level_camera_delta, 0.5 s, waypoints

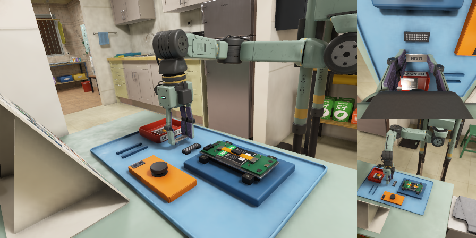R -19 252 570, 0 100 0, -74 0 -67, 50. Base. Camera 290, -3 34 94, 100 9 0

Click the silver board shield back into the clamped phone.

R550443442500501500491 B500500500
